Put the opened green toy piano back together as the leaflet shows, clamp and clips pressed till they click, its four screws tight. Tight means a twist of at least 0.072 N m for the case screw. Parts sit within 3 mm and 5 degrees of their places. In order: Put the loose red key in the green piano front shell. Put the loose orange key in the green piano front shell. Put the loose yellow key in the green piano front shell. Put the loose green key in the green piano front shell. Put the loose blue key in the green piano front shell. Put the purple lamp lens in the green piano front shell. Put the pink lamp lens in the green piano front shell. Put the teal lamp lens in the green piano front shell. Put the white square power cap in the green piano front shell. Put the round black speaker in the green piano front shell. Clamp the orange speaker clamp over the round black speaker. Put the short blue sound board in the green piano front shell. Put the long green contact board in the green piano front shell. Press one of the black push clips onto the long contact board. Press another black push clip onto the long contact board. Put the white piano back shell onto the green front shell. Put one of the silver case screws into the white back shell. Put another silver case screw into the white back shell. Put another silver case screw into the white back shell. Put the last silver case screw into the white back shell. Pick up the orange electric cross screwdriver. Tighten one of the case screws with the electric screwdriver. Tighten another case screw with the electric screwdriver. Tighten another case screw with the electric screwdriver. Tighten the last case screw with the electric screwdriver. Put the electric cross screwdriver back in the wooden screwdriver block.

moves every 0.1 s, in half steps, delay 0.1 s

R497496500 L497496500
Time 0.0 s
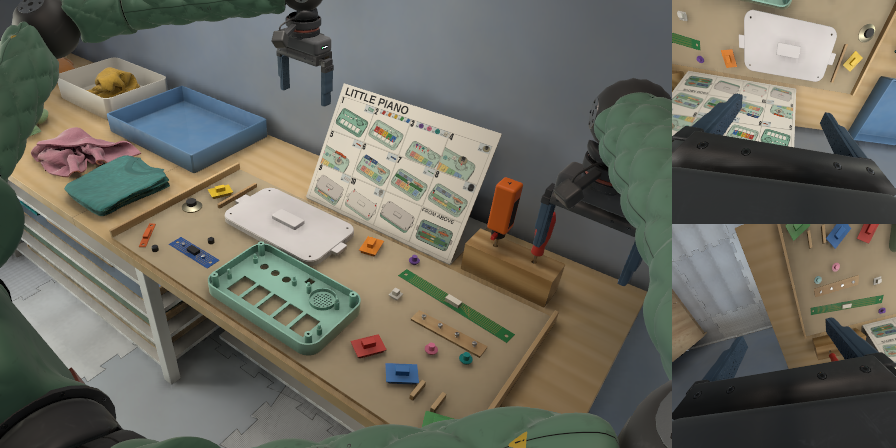C536 R589626393500600500426500568110e546561273 L488622522500600500426500568110e363585517

hold
R497496497
hold
R499496493502502499500
R499496490
R501494486502504499500
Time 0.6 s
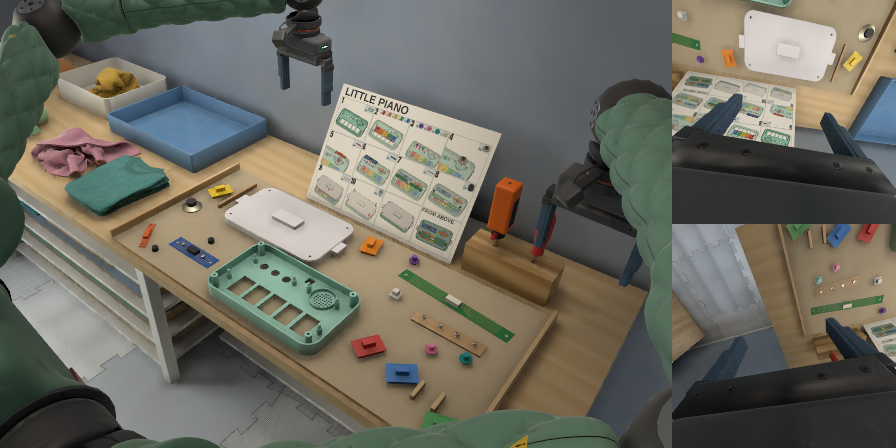C536 R589626392500600500427500568110e546561272 L488621522500600500426500568110e363585517

R503494485
R503494482502506499500e500498503
R503496482502506499500e497498500
R503496479502506499500e500502497
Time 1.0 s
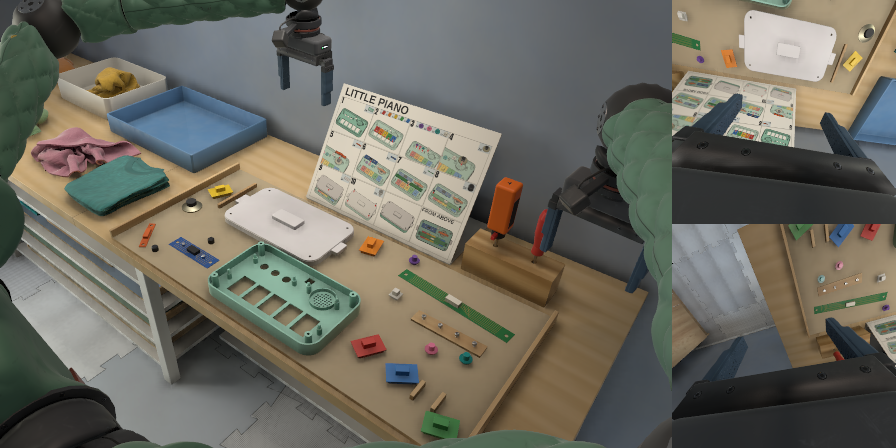C536 R590626389501600501429500570110e545561269 L488621522500600500426500568110e363585517

R505496475503506500500e501504492
R505494472503506500500e499504490 L497498500
R504496470503508497500e498506489
R505498469503508497500e498508486
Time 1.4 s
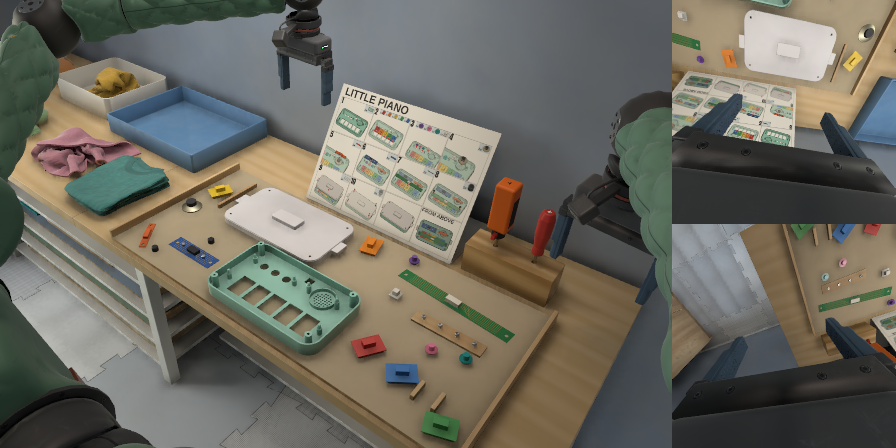C536 R592626384501600503432498573110e544562264 L488621522500600500426500568110e363585517

R504498468504508499500e500508484
R505498466504510499500e498508483
R504500465504510499500e497510481
R504502465506510500500e497512481
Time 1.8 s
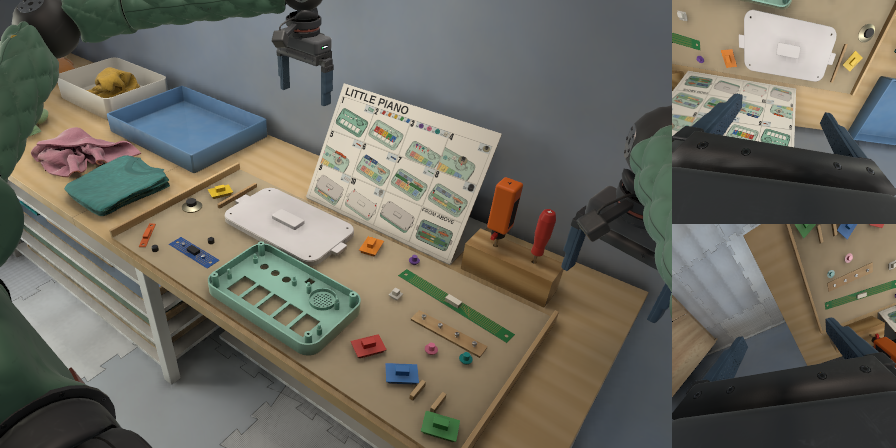C536 R593626377503600506437497578110e542565256 L488621522500600500426500568110e363585517

R504502465506510500500
R503502463504510499500
R501506462506510500500e496516477
R500506463506512500500
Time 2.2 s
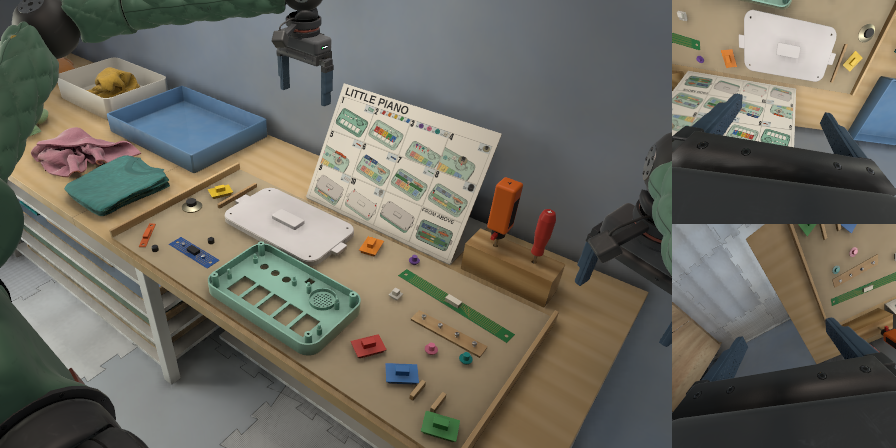C536 R595627369503599510443494582110e540569248 L488621522500600500426500568110e363585517

R498508464506512500500
R500512466507510502500e499524474
R498514467507510502500
R497514469507512502500
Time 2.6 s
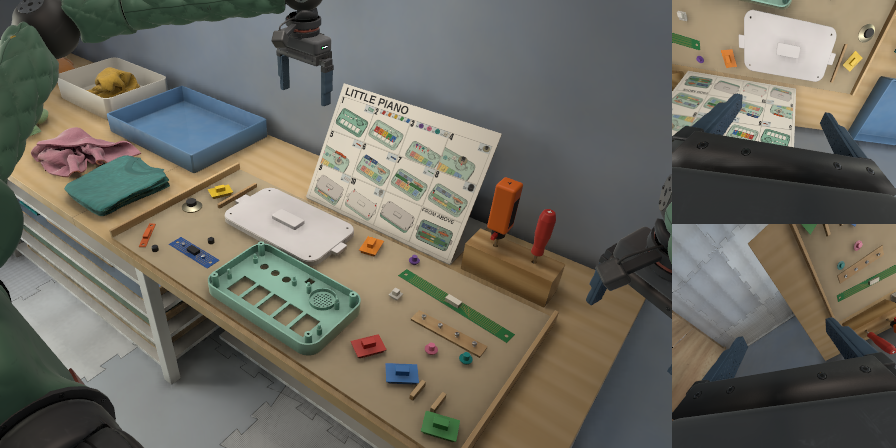C536 R595630362503599515450489586110e538575239 L488621522500600500426500568110e363585517

R494516471507512502500e499530474
R493518474508510503500e499530477
R490520477508508503500e500532479
R490522479508510503500
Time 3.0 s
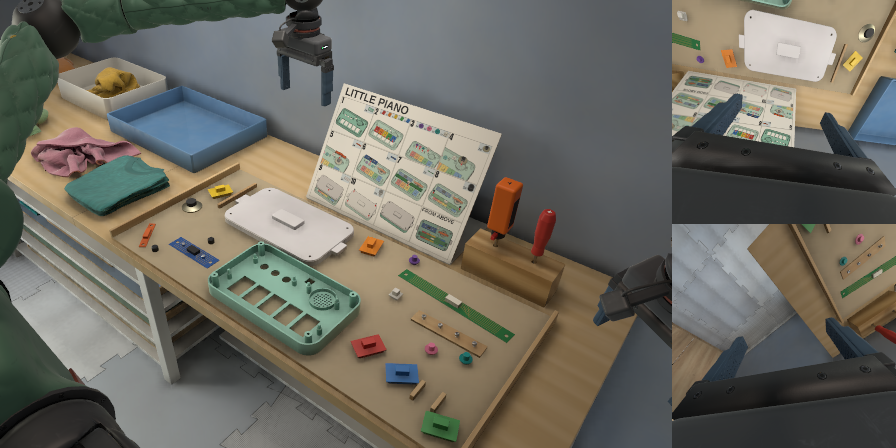C536 R595634355503598520458482589110e536583231 L488622522500600500426500568110e363585517

R488524484508510503500
R485524486508508503500
R484526490510508505500
R483526496510508505500e510550484
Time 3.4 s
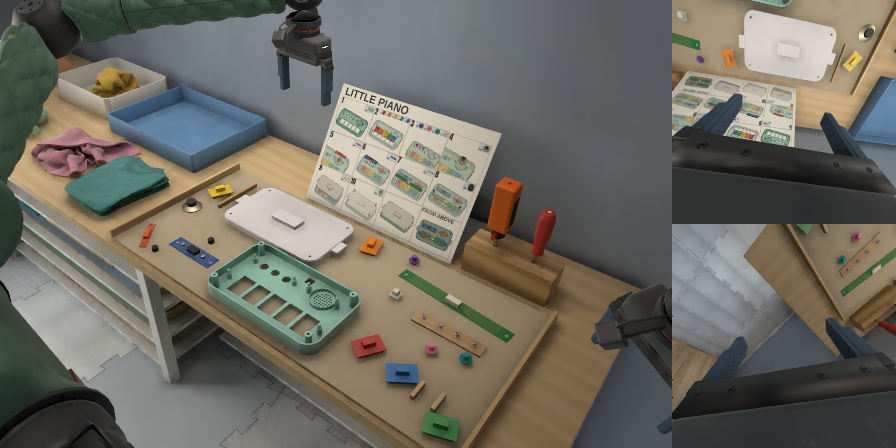C536 R593640352501596527464476590110e535592224 L488622522500600500426500568110e363585517

R482526500510508505500e514556488
R480526501508506506500e513554491
R478528506508506506500e516558494
R477530510509506508500e519564497
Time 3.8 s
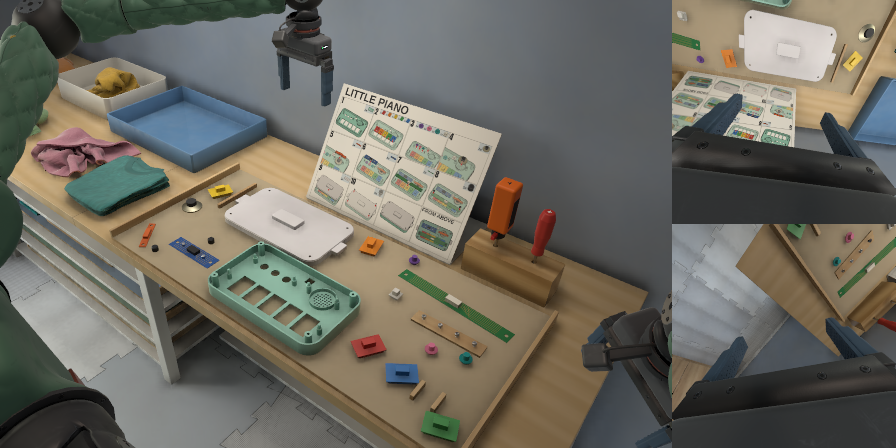C536 R590647352499594534471468590110e535602219 L488622522500600500426500568110e363585517

R478528511508506509500e521566500
R476528515508504509500e524572503
R476528518505504509500e526574506
R476530521504504510500e530576514
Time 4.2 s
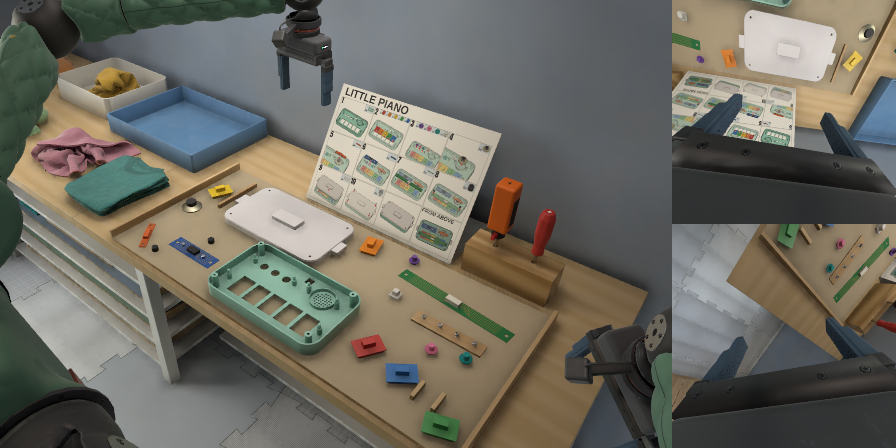C536 R586654354495592540477460589110e537613217 L488621522500600500426500568110e363585517

R476528524504502510500e531574518
R473528526505502512500e531576521
R471526530504502510500e532570525
R469524535502500511500e535566531
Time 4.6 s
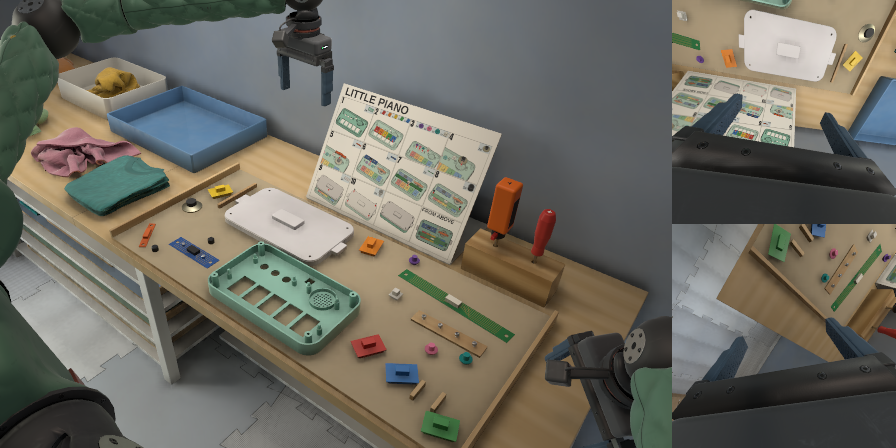C536 R581661359488590543483456588110e541625219 L488622522500600500426500568110e363585517

R469522537501500510500
R467522539501500510500
R466518540501498510500e537556540
R464514544499496508500e536550545 Le511502501
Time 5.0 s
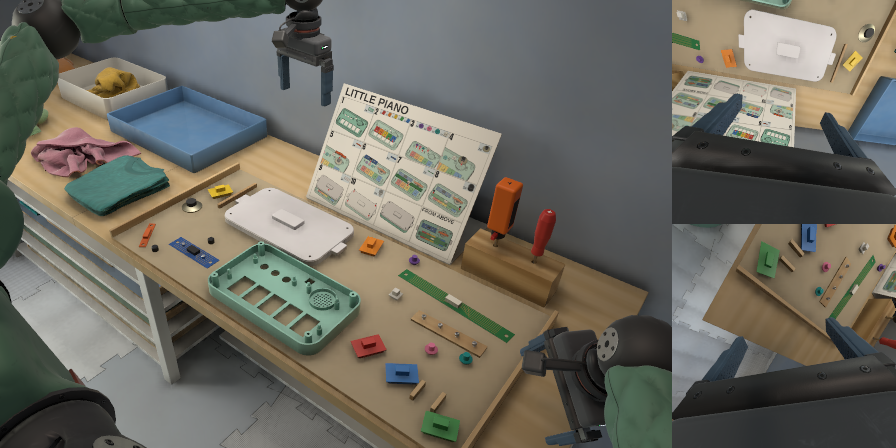C536 R575666368481588544486454588110e547635224 L488622522500600500426500568110e363585517

R463512545498496507500e538544547
R456510554498496507500e541544557
R452510557498496507500e541538560
R457508551497496505500e537528558
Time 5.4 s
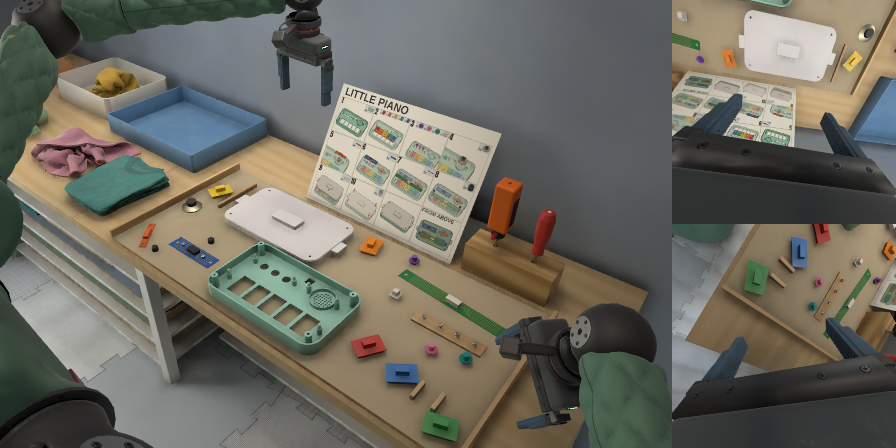C536 R567670377475587542487454588110e553643233 L488621522500600500426500568110e363585517

R459504544497496505500e533518553
R459500544497494503500e533516556
R457498545496494501500e533512556
R454500545496494501500e532508562
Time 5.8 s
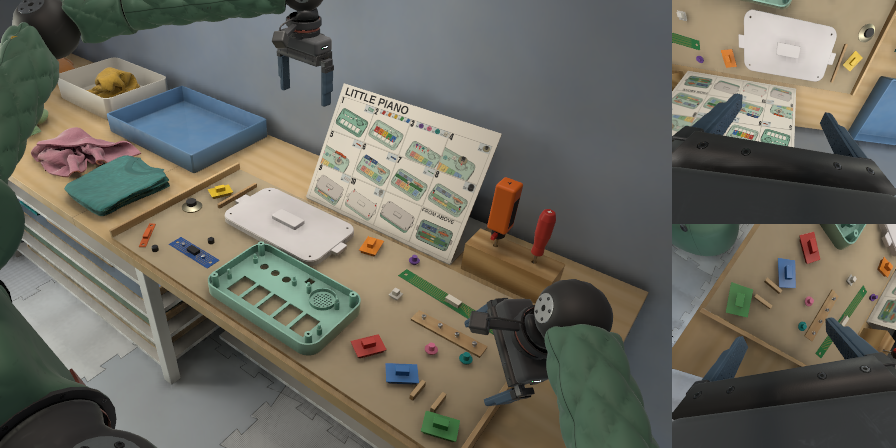C536 R559671387471587539486455588110e559647243 L488622522500600500426500568110e363585517

R456498541496494501500e530504562
R456496541494494500500e530498562
R457494539494496500500e528492563
R458494537493496498500e527490562
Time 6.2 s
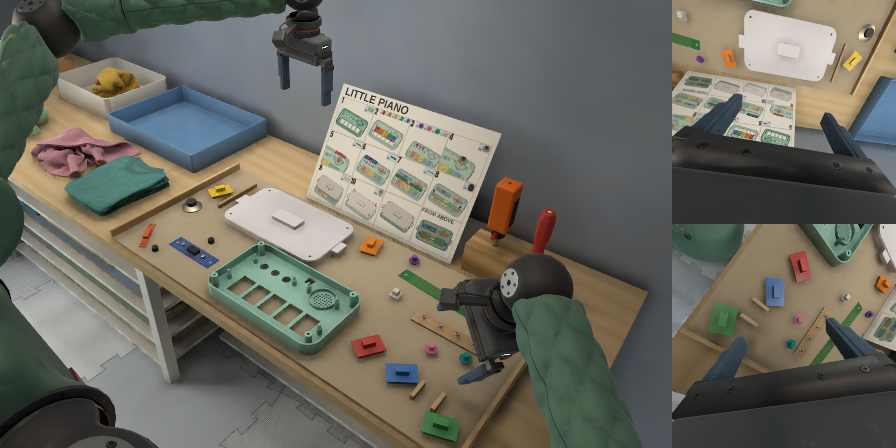C536 R550672397469589534482459589110e565646254 L488621522500600500426500568110e363584517

R459494532493496498500e524488561
R461492531493494498500e523486557
R461494528493494495500e520480557 Le514506501
R463492527492496494500e520476557
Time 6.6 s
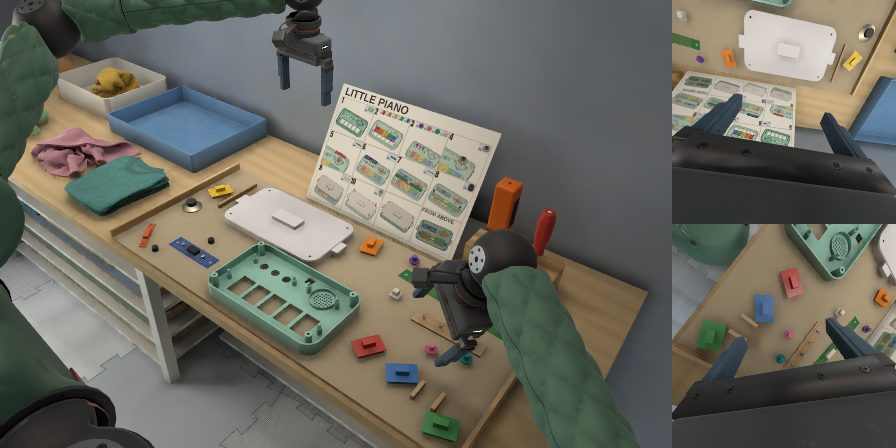C536 R541671404468591528478464591110e570643265 L488622522500600500426500568110e363585517

R464492526492496494500e519476555
R466492522492496494500e515474554 Le511502501
R467492520492498494500e513470549
R470492518493498492500e510470552
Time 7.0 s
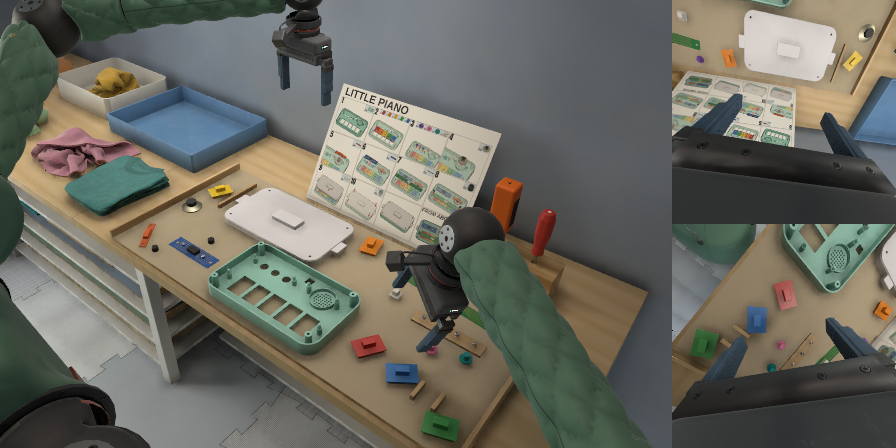C536 R534670410472593522474471592110e573637275 L488621522500600500426500568110e363584517

R473492515493498492500e509472545
R472492514493498492500e508470546
R475492511493498492500e505464543
R478494511493498492500e504464541
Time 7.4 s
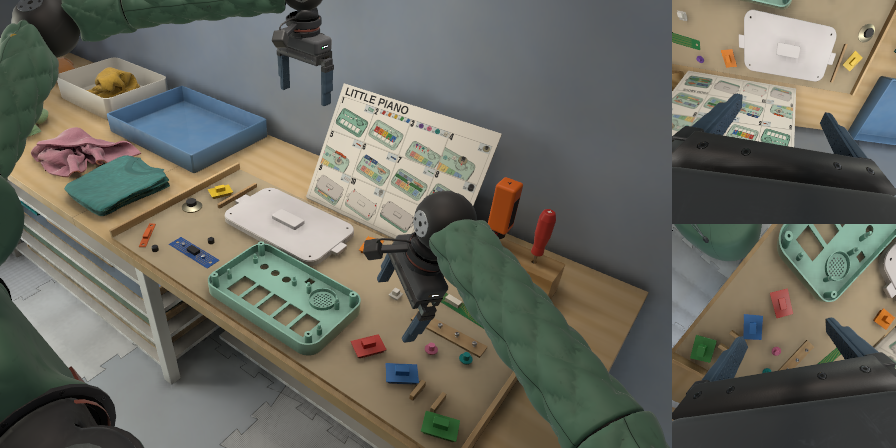C536 R528669413477596517471477593110e575630284 L488621522500600500426500568110e363584517

R481492509493500492500e503468540
R481492509492500491500e504470539
R484494506494498490500e501468538
R484494506495498491500e501466531
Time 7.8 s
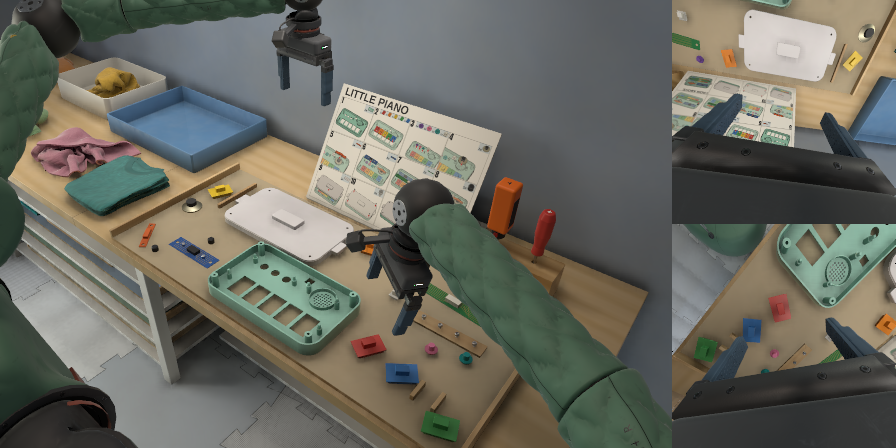C536 R525669415482598511470484594110e575622290 L488622522500600500426500568110e363584517

R485494505493500492500e499466533
R487494503493502492500e499472533
R489494502496500493500e498476528
R490494501496500493500e497474527
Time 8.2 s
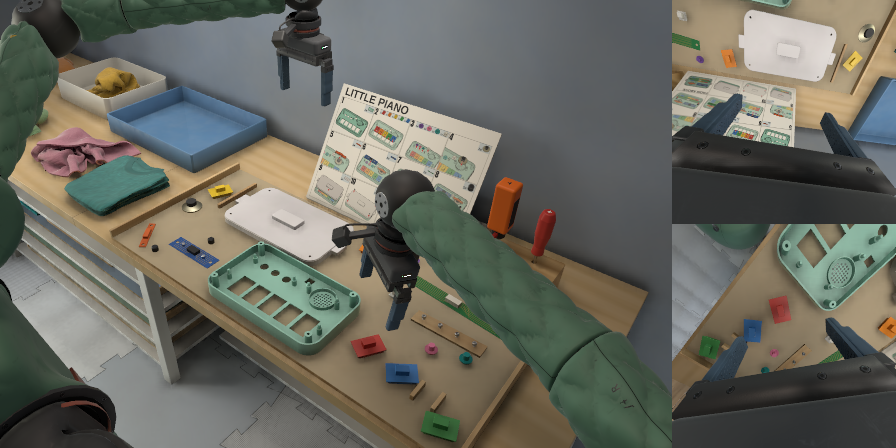C536 R522668417488599507469490594110e575614296 L488622522500600500426500568110e363584517

R493492501496502493500e497474524
R493494501495502494500e498480525
R494494500495500494500e498480523
R494496500498500494500e496480522
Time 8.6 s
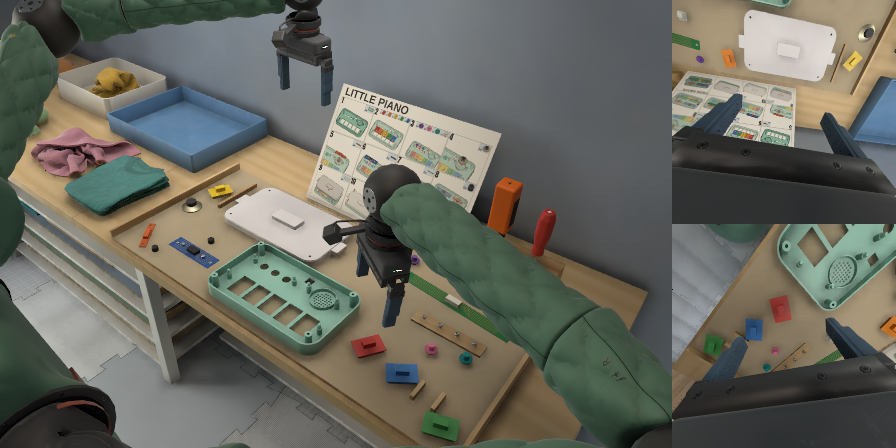C536 R521667417493600504469494595110e574608299 L488621522500600500426500568110e363584517

R494494500498500494500e497482518
R496494498498500494500e497486518
Re497490515
R497496500497502497500
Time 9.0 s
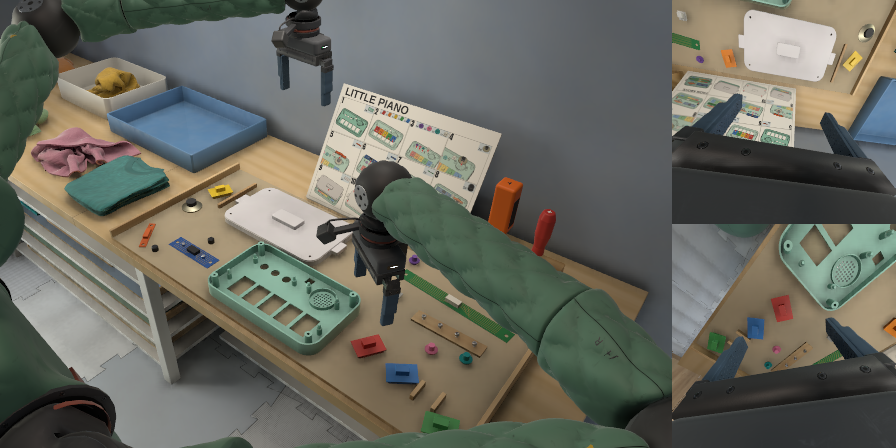C536 R520667417498600501469498595110e573603302 L488622522500600500426500568110e363584517

R496496498497502497500
hold
Re498494510
hold
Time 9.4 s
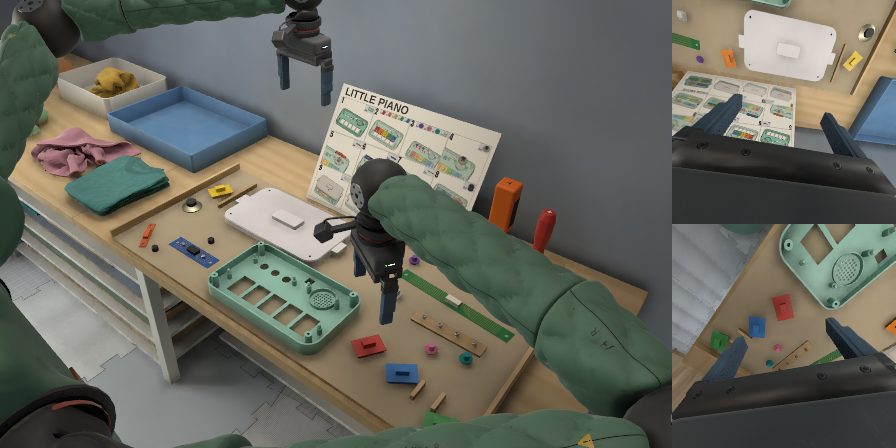C536 R520667417499600500469500595110e572602303 L488622522500600500426500568110e363584517

hold
R499496498499500498500
hold
hold
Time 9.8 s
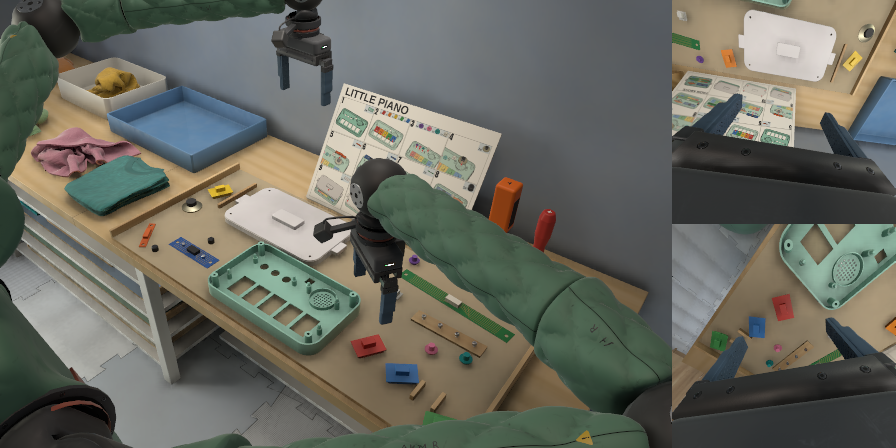C536 R520667417500600500469500595110e572600303 L488621522500600500426500568110e363584517

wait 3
R496496498
hold
hold
R499510498500500500487
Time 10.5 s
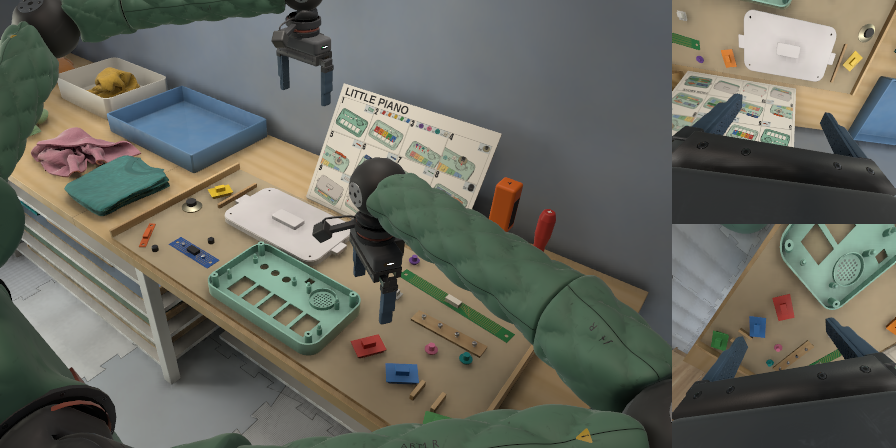C536 R519666417500600500469500595110e572600303 L488622522500600500426500568110e363584517

R499524498500500500460
R499546498500500500460
R499560498502500499460
R497568500502500499466
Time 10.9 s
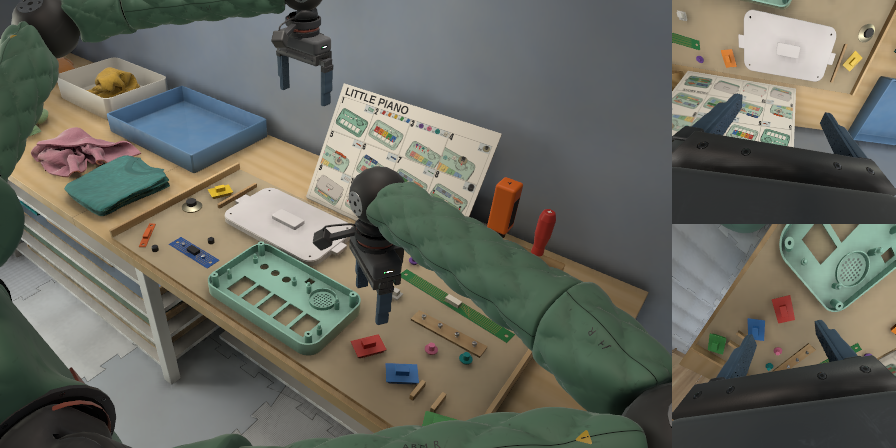C536 R520672417500600500469500595072e573603303 L488622522500600500426500568110e363584517

R497562500500500500475e509528519
R499544498e506518513
R499526498
R496510498
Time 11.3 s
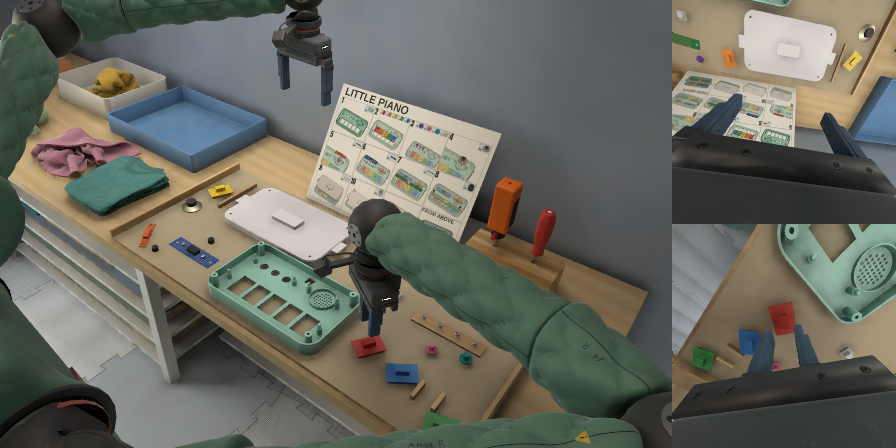C536 R520685417500600500469500595028e574608305 L488622522500600500427500568110e363584517

R497500500
hold
hold
hold
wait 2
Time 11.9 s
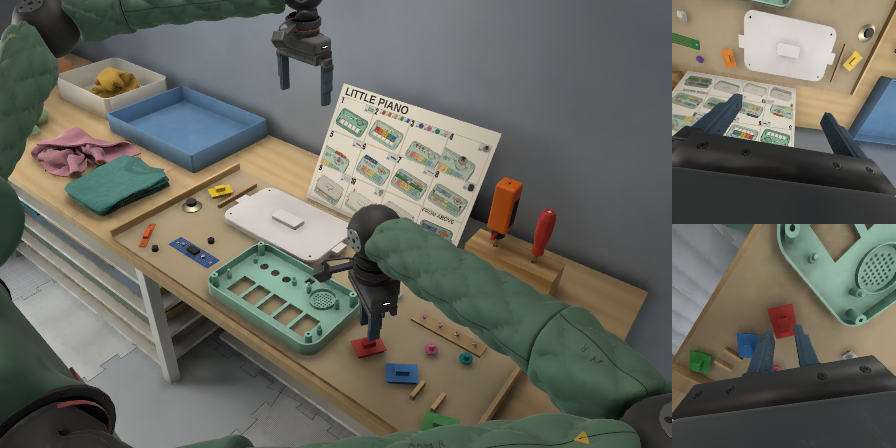C536 R519687417500600500469500595028e574609306 L488622522500600500426500568110e363584517

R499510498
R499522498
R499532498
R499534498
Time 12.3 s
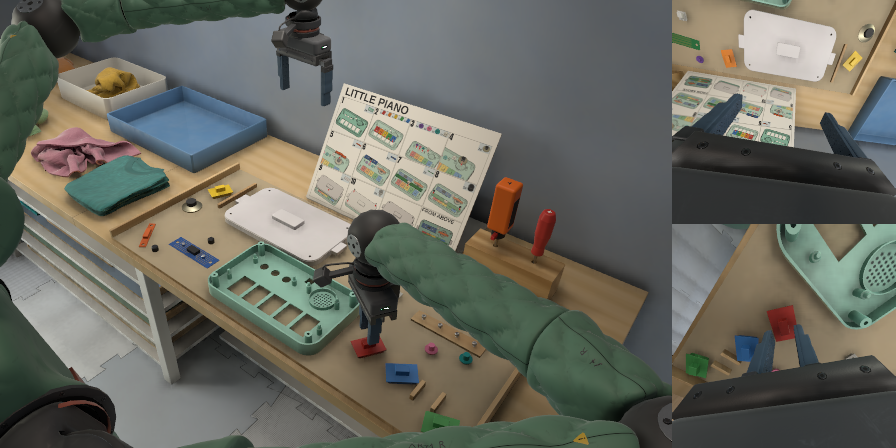C536 R520690417500600500470500595028e575610306 L488622522500600500426500568110e363584517

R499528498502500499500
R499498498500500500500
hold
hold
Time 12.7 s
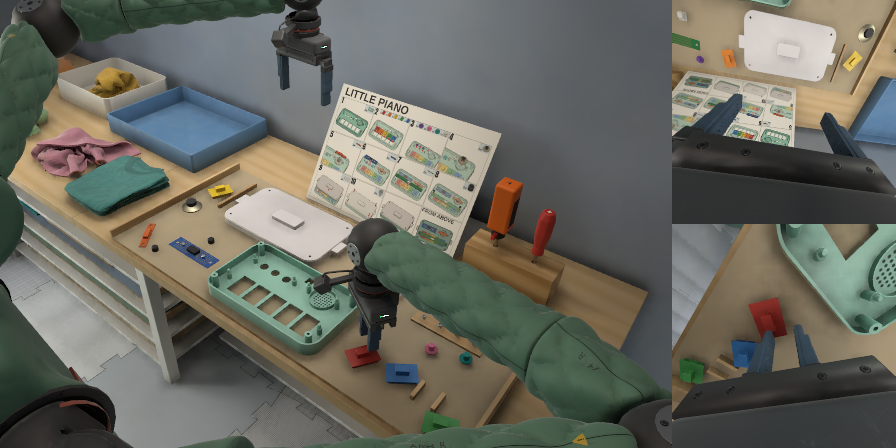C536 R520693416500600499469501595028e575612307 L488621522500600500426500568110e363584517

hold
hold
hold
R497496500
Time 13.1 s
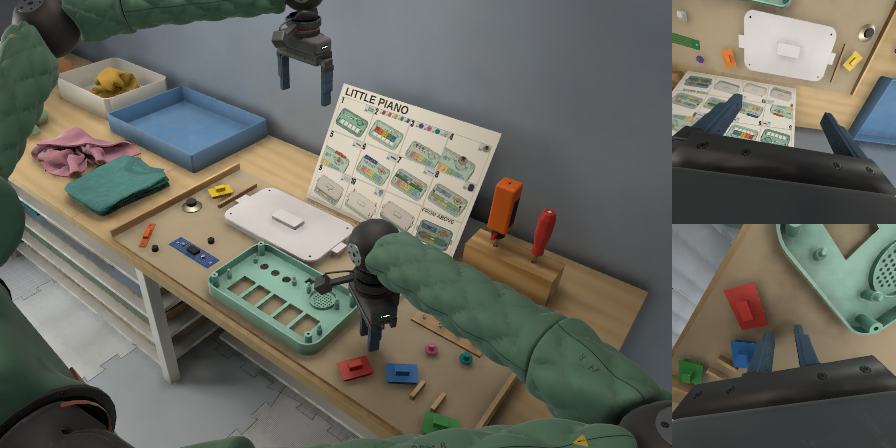C536 R520694416500600500470500595028e575613307 L488622522500600500426500568110e363584517

hold
hold
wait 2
R499484498
R496472495
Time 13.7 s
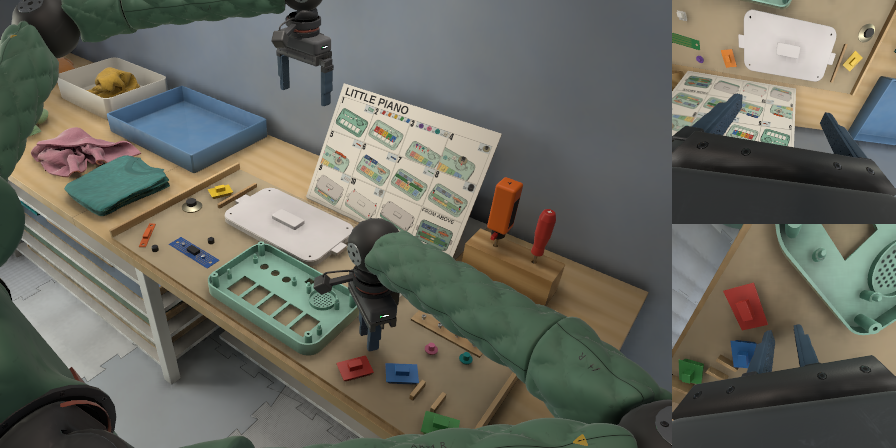C536 R520693417500600499470500595028e575613307 L488622522500600500426500568110e363584517

R490466482
R481468469
R474478454e498492470
R470490447
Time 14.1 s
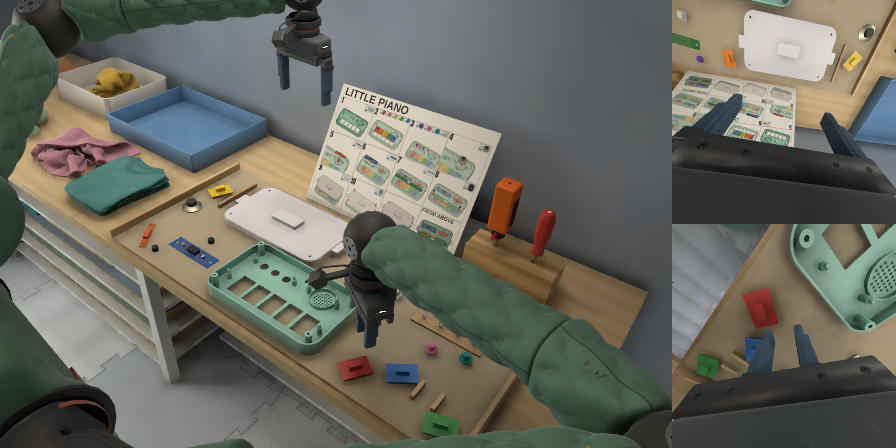C536 R517687412500600500470500595028e575611303 L488622522500600500426500568110e363584517

R475496456
R484500472500500500500
R492498488
R496498495
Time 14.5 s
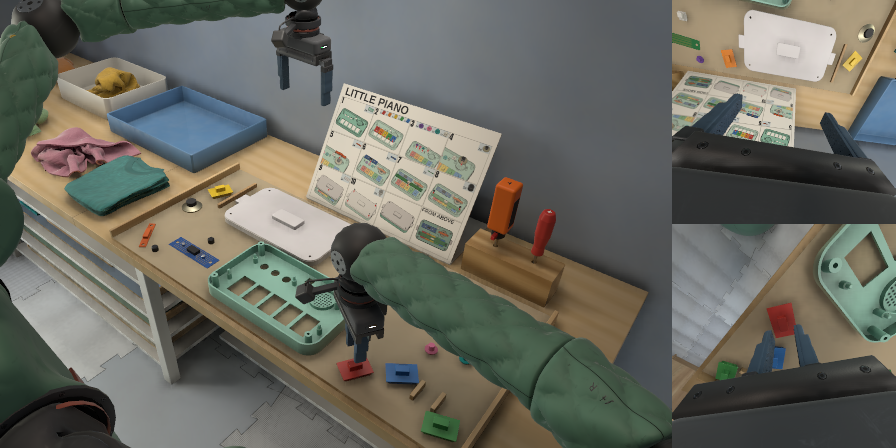C536 R513687404500600500470500595028e574611296 L488621522500600500426500568110e363584517

hold
hold
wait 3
R498510501
R498522501
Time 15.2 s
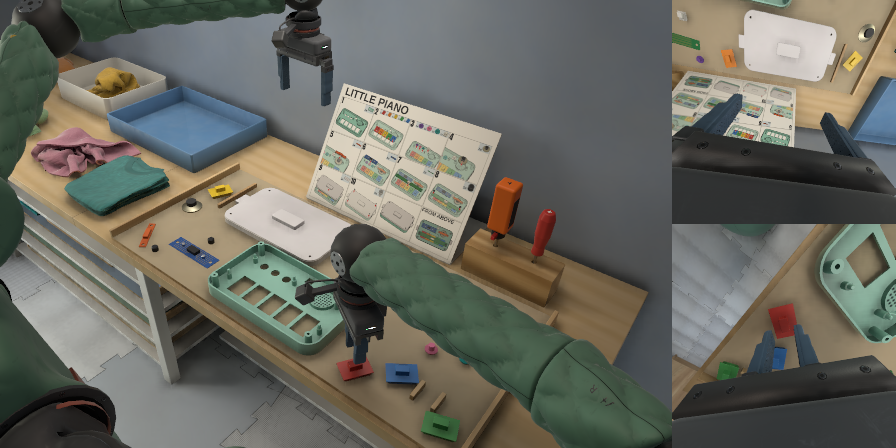C536 R513687404500600500470500595028e574611296 L488622522500600500426500568110e363584517

R497530500
R499532498
R499528498
R497518500
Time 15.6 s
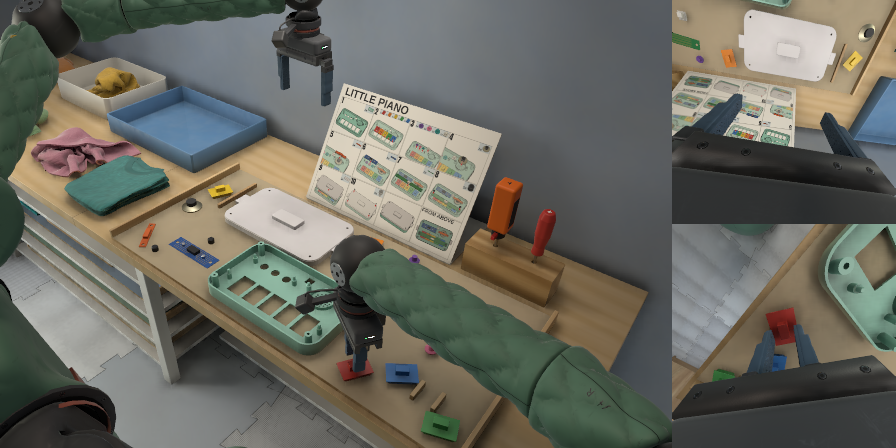C536 R513693404500600500470500595028e575614297 L488622522500600500426500568110e363584517

R497506500
hold
hold
R499498498502500499472
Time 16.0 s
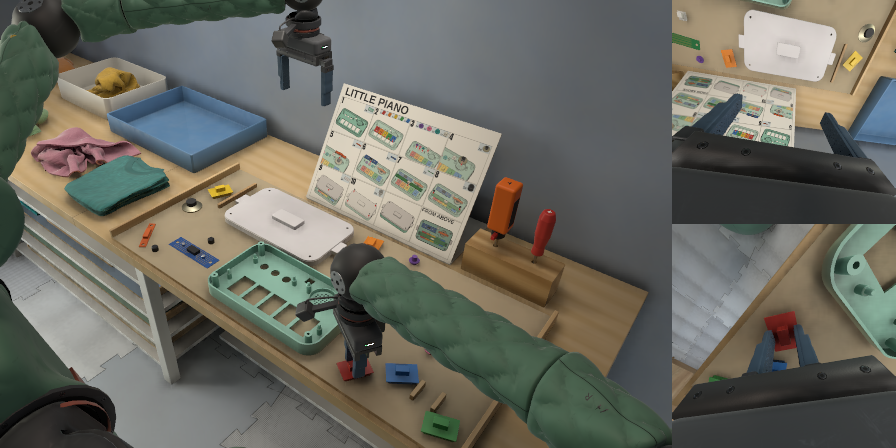C536 R513696404500600500470500595028e575615298 L488622522500600500426500568110e363584517

hold
hold
hold
hold
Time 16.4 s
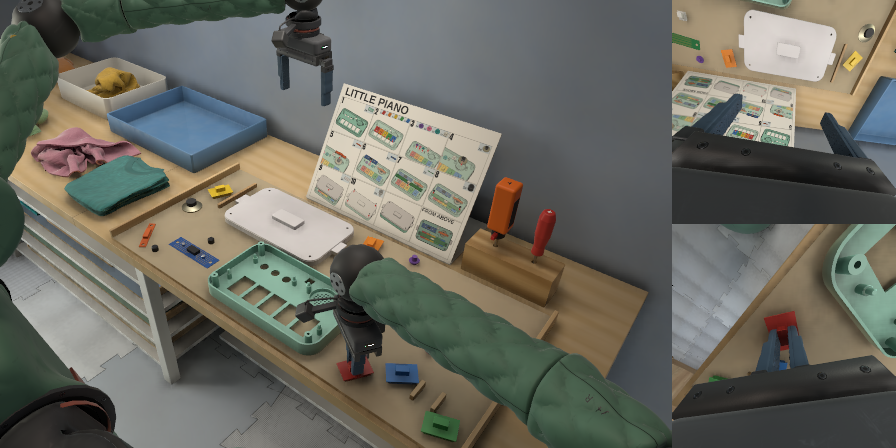C536 R513696404500600501470500595013e575616297 L488622522500600500426500568110e363584517

hold
R498482501e498490510
R498464501e497482505
R496444501500498500500e494478505
R488432505e494474511
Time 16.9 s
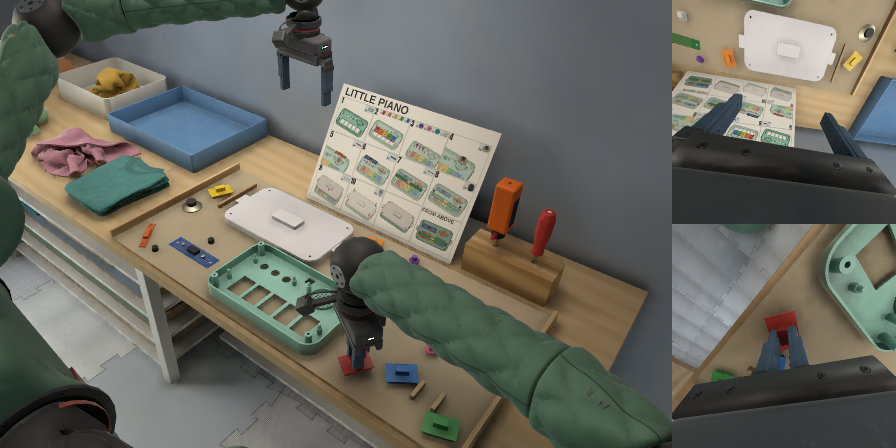C536 R513692404500600500469500595013e575613297 L488622522500600500426500568110e363584517

R474434522500494500500e496468535
R456446541500488500500e496466569
R438470556500482500500e497470600
R426488567500478500500e494478622
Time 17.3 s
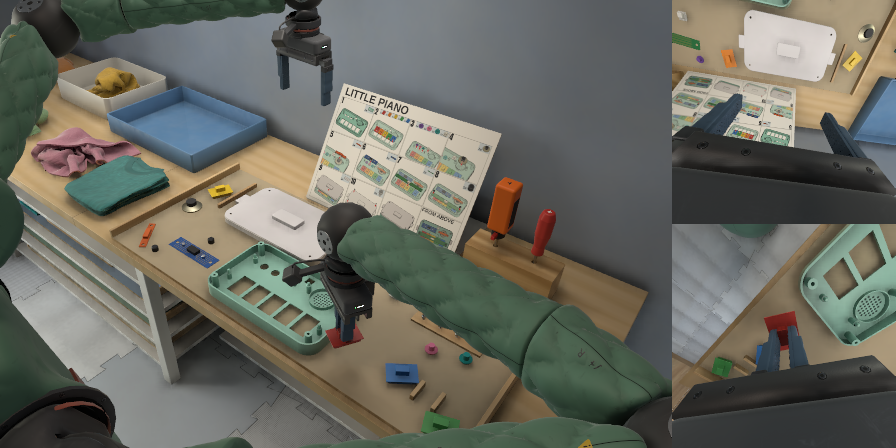C536 R506679410500600501463500593013e574606303 L488621522500600500426500568110e363584517

R423496569500478500500e489488628
R423498569500478500500e485488624
R420498569501478502500e478490625
R421498568501478502500e474496620
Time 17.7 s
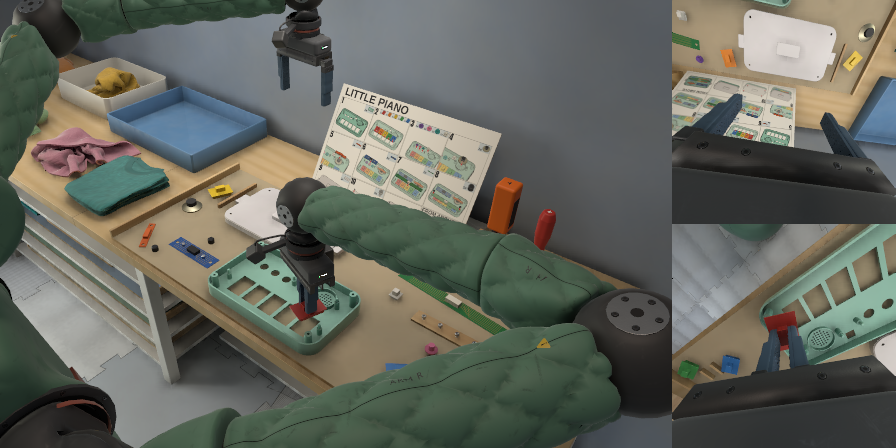C536 R490679426500600500448500585013e571600329 L488622522500600500427500568110e363584517

R424498568500478500500e470500616
R423496570500476500500e463502616
R421496571501476502500e459504612
R426498567503478500500
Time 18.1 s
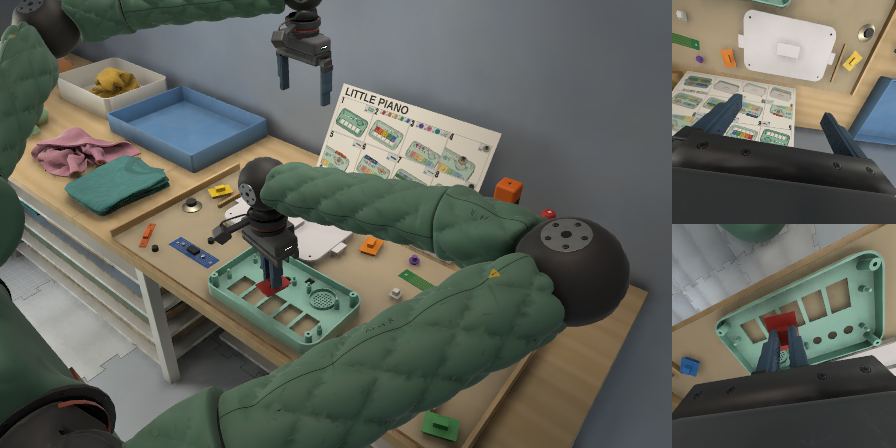C536 R473679441500600499434501575013e564598355 L488622522500600500426500568110e363584516

R429504564503480500500
R433514558501482502500
R453534541500486500500
R474548522500492500500e484532546
